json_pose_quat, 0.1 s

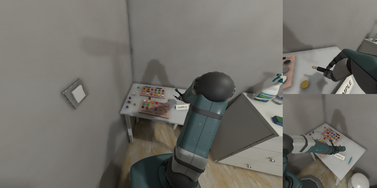R 573 -275 66, 49 21 -85, 40 -92 0, 0, tips 15 37 124, 16 58 125, 6 43 65. Base. Camera 22 160 687, 72 -11 -68, -15 -99 0
{"arm": {"position": [0.573, -0.275, 0.066], "rotation": [0.055, -0.941, -0.196, -0.270], "gripper": 0.000, "thumb": [0.015, 0.037, 0.124], "index": [0.016, 0.058, 0.125], "middle": [0.006, 0.043, 0.065]}, "base": [0.000, 0.000, 0.000]}

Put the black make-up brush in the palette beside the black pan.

{"arm": {"position": [0.563, -0.222, 0.077], "rotation": [0.065, -0.934, -0.237, -0.258], "thumb": [0.016, 0.047, 0.120], "index": [0.018, 0.048, 0.122], "middle": [0.006, 0.044, 0.063]}}
